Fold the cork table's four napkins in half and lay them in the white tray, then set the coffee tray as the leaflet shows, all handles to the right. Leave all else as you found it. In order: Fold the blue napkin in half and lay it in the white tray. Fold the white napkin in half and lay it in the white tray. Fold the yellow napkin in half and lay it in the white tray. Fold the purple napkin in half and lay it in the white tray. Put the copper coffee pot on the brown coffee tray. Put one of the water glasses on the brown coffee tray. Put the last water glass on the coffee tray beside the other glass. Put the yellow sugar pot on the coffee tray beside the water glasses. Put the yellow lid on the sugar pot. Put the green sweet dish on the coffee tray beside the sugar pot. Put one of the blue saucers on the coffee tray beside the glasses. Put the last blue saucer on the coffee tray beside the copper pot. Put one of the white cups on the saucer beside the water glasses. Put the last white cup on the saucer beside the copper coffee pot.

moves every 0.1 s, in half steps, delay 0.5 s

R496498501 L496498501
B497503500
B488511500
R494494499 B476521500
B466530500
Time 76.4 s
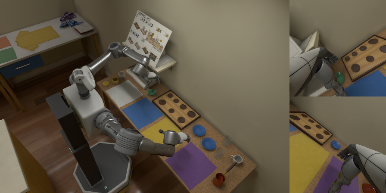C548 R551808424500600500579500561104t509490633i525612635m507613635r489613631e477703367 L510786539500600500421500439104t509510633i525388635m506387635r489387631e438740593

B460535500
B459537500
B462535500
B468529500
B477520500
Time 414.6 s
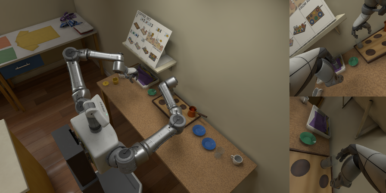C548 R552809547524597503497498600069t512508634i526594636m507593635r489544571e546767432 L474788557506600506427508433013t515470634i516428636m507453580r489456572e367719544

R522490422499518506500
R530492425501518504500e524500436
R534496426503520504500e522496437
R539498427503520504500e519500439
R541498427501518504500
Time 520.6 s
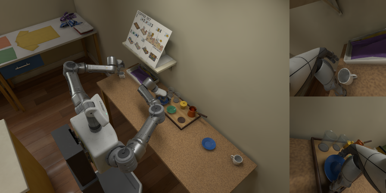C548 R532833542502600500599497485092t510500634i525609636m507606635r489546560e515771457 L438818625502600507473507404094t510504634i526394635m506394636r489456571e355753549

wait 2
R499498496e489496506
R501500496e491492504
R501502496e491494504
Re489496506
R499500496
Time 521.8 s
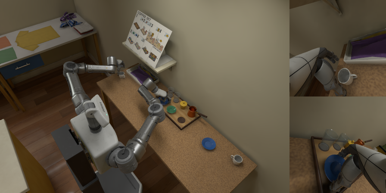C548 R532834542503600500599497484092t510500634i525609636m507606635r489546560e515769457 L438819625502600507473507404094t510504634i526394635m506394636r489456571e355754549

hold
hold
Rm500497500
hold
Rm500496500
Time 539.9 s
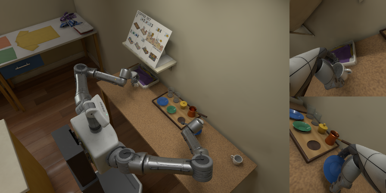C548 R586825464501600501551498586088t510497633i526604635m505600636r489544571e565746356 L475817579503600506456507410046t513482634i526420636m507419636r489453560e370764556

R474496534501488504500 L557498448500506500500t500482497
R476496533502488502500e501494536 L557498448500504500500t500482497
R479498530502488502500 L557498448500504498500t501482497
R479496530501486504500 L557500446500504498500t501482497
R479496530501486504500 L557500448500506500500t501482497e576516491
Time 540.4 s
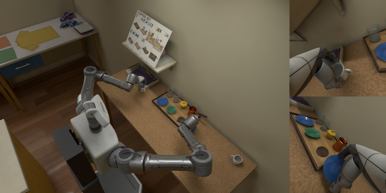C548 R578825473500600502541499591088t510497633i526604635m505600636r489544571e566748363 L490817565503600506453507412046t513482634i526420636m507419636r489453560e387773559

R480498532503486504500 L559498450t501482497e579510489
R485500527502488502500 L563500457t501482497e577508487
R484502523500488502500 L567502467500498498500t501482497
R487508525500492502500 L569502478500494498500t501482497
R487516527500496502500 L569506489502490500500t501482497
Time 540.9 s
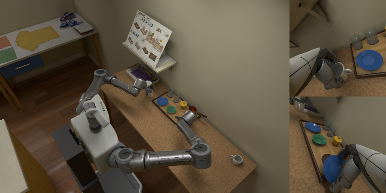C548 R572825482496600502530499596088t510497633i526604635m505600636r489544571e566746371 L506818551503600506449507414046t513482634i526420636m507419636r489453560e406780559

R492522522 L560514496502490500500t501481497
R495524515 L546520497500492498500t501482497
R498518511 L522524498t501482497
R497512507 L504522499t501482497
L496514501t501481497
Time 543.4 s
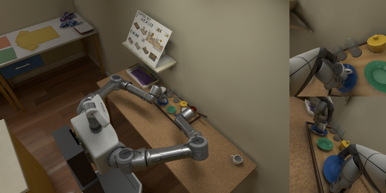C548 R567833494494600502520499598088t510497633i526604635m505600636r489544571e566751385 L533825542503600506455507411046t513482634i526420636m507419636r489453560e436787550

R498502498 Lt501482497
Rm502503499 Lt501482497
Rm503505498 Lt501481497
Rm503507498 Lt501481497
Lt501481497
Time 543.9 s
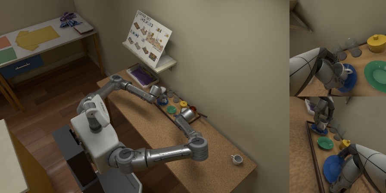C548 R567834494494600502520499598088t510497633i526604635m505600636r489544571e566752385 L533825542503600506455507411046t513482634i526420636m507419636r489453560e436787550

Rm500501500 Lt501482497
Rt500503500i499494501 Lt501482497
Rt500499500i500499500m500498500 Lt501481497
Ri500501500m500499500 Lt502481497
R498498500m500501500 Lt502481497
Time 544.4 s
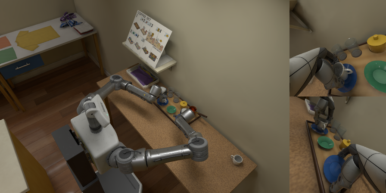C548 R567835494494600503520499598091t510497633i526604635m508605634r489544571e566753385 L533825542503600506455507411046t513482634i526420636m507419636r489453560e436787550

R498496500t500499500 Lt502482497
R498494500i500501500m500502500 Lt502482497
Rt499495500i500501501m500505500 Lt502481497
Rt499493500i500506500m499507501 Lt502481497
Rt499495500m499504501 Lt502481497
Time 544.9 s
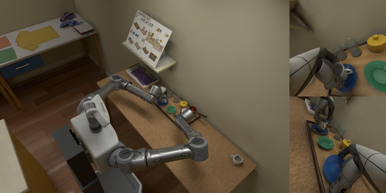C548 R567835494494600502520499598094t510496633i526606635m508606634r489544571e566753385 L533825542503600506455507411046t513482634i526420636m507419636r489453560e436787550

Rt500499500 Lt502482497
Lt502482497
Lt502481497
Rt500501500 L498500498t502481497
Rm499500500 L498502500t502481497
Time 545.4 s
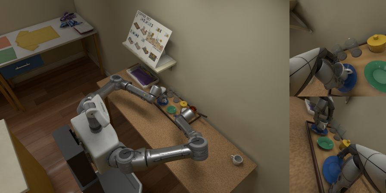C548 R567834494494600502520499598104t509490633i526610635m508612634r489544571e566752385 L532825542503600506455507411046t513482634i526420636m507419636r489453560e436787550

L500504500t502482497
L500504498t502482497
L498502498t502481497
L498502498t502481497
L498502498t502481497
L498504498t502482497
L498504498t502482497
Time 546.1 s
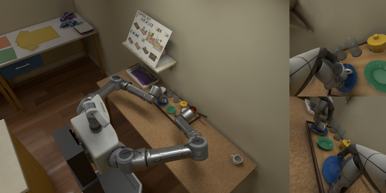C548 R567834494494600502520499598104t509490633i526613635m507613635r489544571e566752385 L533826542503600506455507411046t513482634i526420636m507419636r489453560e436787550

L500502498t502481497
L500502500t502481497
L498502500t502481497
Lt502481497
Lt502482497
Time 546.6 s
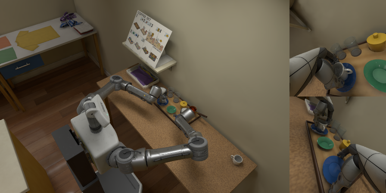C548 R567834494494600502520499598104t509490633i526613635m507613635r489544571e566752385 L533827542503600506455507411046t513482634i526420636m507419636r489453560e436788549

Lt502482497i498509499
Lt502482497
R498490498 Lt501491499i499505499m500504499
R498474498 Lt500499500i501500500m500501500
R500458492e496464499 Lt500501500i500499500m500499500
R506448480500502498500 Li500499500
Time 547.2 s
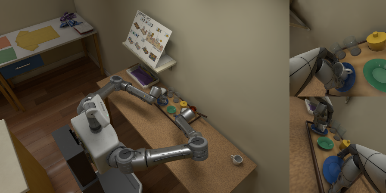C548 R567834494494600502520499598104t509490633i526613635m507613635r489544571e566752385 L533828542503600506455507411046t513482634i526420636m507419636r489453560e436789549

R515452462500510498500 Lt500501500i500499500m500499500
R523468442499520496500 Li500499500m500499500
R529482429499526494500 Lt499504500i500495500m500495500
R532488424501528496500 Lt499506500i500491500m500492500r500502505
R534490422499526496500 L498492498t499508500i499489500m500490500
R534490422499526494500 L498482498r500501506e506486501
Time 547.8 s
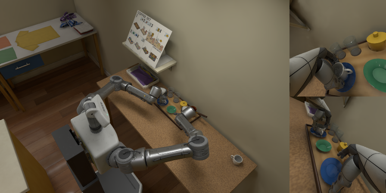C548 R568826493494600503520499598104t509490633i526613635m507613635r489544571e566746382 L533828542503600506455507411050t513484634i526418636m507418636r489453560e436789549

R537490428499526496500 L498470498r500501506e509478502
R542490433500526498500 L498460498r500501505
R549492437500526498500e492496457 L492454500r500501503
R556492440500528498500e491492465 L478456500502504500500
R560492441500530498500e492496469 L465462499502508500500
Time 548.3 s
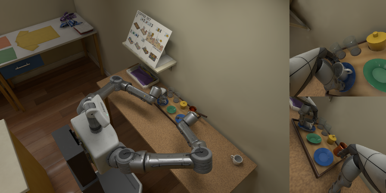C548 R576821474499600504542497591104t509490633i526613635m506613635r489544571e566745364 L533828542503600506455507411065t512490634i526409636m507409636r489455564e436788549

R560492443500530498500e493498473 L453474497502512500500
R560492443500530498500 L447484498500514502500
R560492441500530498500 L445488499500514502500r500500501
R562492441500530498500 L444488503500514500500
R562492441500528498500 L445490509500512500500
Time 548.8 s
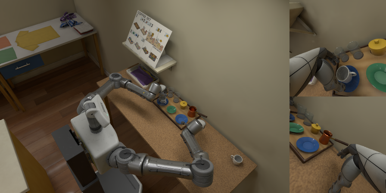C548 R589819456503600504563496577104t509490633i526613635m506613635r489544571e563744349 L531818542504600507454508411072t511493634i525406636m507406636r489456571e435782551

R562492443500530498500 L445492513500512500500
R560492443502530498500e497498493 L449492518500514500500
R560494443502530498500e497496494 L449494522500514500500
R560492443500530498500 L448494524500514500500
R559494448500528498500 L448492524500514500500
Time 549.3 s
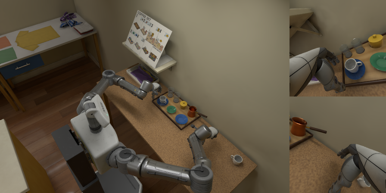C548 R607817440504600503582495556104t509490633i526613635m506613635r489544571e560744340 L517813542505600508443509418072t511493634i525406636m507406636r489456571e421780556

R560498452500524498500 L450494524500512500500
R565502455500520498500 L450492524500512498500e430468497
R570506460500518498500 L450492524500514498500
R568506464500516498500 L451494522500512500500
R559506470500514498500e512508528 L459494520500510500500
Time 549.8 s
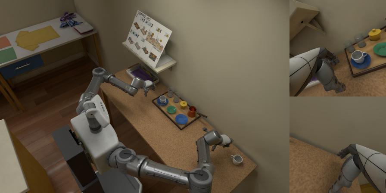C548 R624816424506600502595494531104t509490633i526613635m506613635r489544571e559743336 L504811547506600508433510426072t511493634i525406636m507406636r489456572e401776559

R546506475500512498500 L467496517500508500500
R535502483499510496500 L474496511500506500500
R520500490 L483496505500504500500
R507498495500502498500
hold
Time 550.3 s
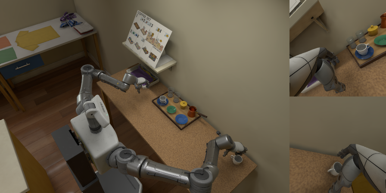C548 R642817412506600501599494513104t509490633i526613635m506613635r489544571e560746338 L491810553507599507425510435072t511493634i525406636m507406636r489456572e381768559

hold
hold
hold
R498502500500502500500t501507501i499495501m500496500
R498504500500504500500t502510501i499492501m500492500
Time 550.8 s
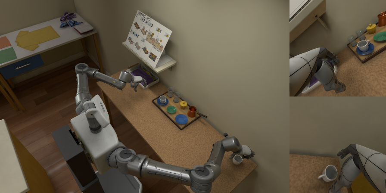C548 R651818408507600501600493505104t509490633i526613635m506613635r489544571e561747342 L485809556508599507422510439072t511493634i525406636m507406636r489456572e373764557

R498508500500506500500t502512500i500490500m500490500
R496512501500508500500t501505500i500490499m500490500
R496514501500510500500t501504500i500497499m500494500
R498514500500510500500t500503500i500497500m500495500
R498516498500510500500t500505500i500497500m500499500
R496518501500508500500t500510500i500494500m500496500r500500498
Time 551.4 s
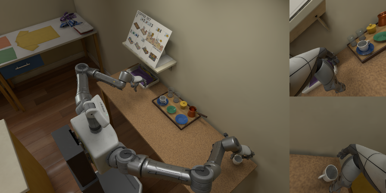C548 R651819408507600500600493503092t510498634i525606636m506607635r489544571e562747342 L485809556508599507422510439072t511493634i525406636m507406636r489456572e373764557

R498522500t500500501i500499500m500499500r500499500
R498526498498502500500t500497500r500500501
R498526498r500500501
R498520498
R498514498
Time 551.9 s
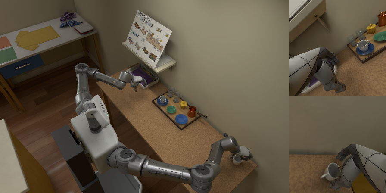C548 R650824408507600500600493494075t511506634i525597635m506598635r489544571e563750345 L485809556508599507422510439072t511493634i525406636m507406636r489456572e373764557

R498510500
hold
hold
hold
Rt500503500i500497500m500498500
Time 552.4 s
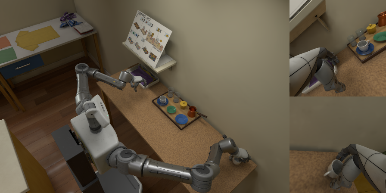C548 R650831408507600499600493493075t511505634i525596635m506597635r489543571e564753346 L485809556508599507422510439072t511493634i525406636m507406636r489456572e373764557

Rt501506500i500494500m500495500
R498498498i500494500
Rt501505500i500494500m500495500
Rt501505500i500495500m500495500
Rt501505500i500495500m500495500
Rt501504500i500495500m501495500
Rt501504500i500495500m501495500
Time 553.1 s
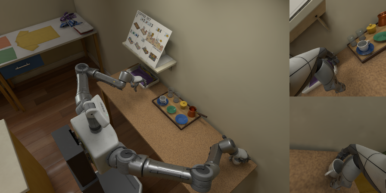C548 R650832408507600499600493493070t512508634i525593635m506595635r489543571e564754347 L485809556508599507422510439072t511493634i525406636m507406636r489456572e373764557

Rt501504500i500495500m500495500
Ri500496500m500495500
Rt500502500i500499500m500499500
Rt500509499i500497499m500498499r500500498
Rt501516498i499494499m500495498r500500497
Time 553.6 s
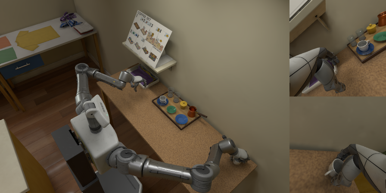C548 R650832408507600499600493493054t513516634i525584635m507587635r489543571e564754347 L485809556508599507422510439072t511493634i525406636m507406636r489456572e373764557

Rt501517497i499493499m500493498r500500497
Rt501517497i499491499m500491498r500500497
Rt501517497i499490499r500500497
Rt501516498r500500497
Rt501517497r500500497
Rt501517497r500501497
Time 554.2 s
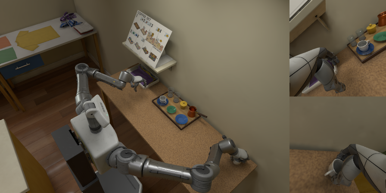C548 R650832408507600499600493493047t513519634i526581635m507583635r489543569e564754347 L485809556508599507422510439072t511493634i525406636m507406636r489456572e373764557

R498494498t501517497r500501497
R498480498t501517497
R496464501t501517497r500501498e498482502
R489446504t501517497e496470499
R482438510500498500500t501517497r500501499e495470497
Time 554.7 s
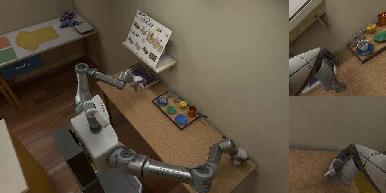C548 R650832408507600499600493493046t513519634i526580635m507582635r489544564e564754347 L485809556508599507422510439072t511493634i525406636m507406636r489456572e373764557

R478452512500488500500t501517497r500501499e494478491
R476476513500478500500t501517497
R474490513500472500500t501517497
R471494518502468502500t501517497
R467494521502468502500t501517497
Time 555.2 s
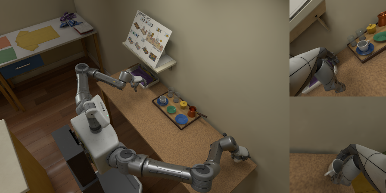C548 R649823409507600499600493493046t513519634i526580635m507582635r489545561e563750345 L485809556508599507422510439072t511493634i525406636m507406636r489456572e373764557

R463496521500468500500t501517497
R461498522500468500500t501517497
R461498522502470500500t501517497
R462496524502470502500t501517497
R462496524500468502500t501517497m500492499
